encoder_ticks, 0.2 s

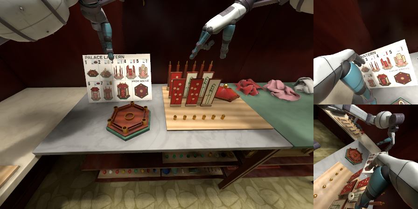R joints -15 129 64 87 143 -72 -68, 759 -241 314, 16 2 -99, -7 100 1, 86, tips 21 -14 152, 22 130 153, 8 56 100. L joints 137 43 -72 98 64 -104 70, 820 213 312, 0 0 -100, -92 -39 0, 119, tips 22 14 152, 30 -130 154, 6 -130 154. Torso joints 273. Base. Head -1 39. Camera 266 -2 433, 78 -2 -63, -2 -100 0
1881,3514,2776,3043,3672,1230,1275,86,21,-14,152,22,130,153,8,56,100,3602,2538,1226,3165,2775,868,2839,119,22,14,152,30,-130,154,6,-130,154,273,0,0,2048,2032,2489

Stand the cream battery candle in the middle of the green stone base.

1881,3514,2776,3043,3672,1230,1275,86,21,-14,152,22,129,153,8,55,94,3602,2538,1226,3165,2775,868,2839,119,22,14,152,30,-130,154,6,-130,154,273,0,0,2048,2032,2489
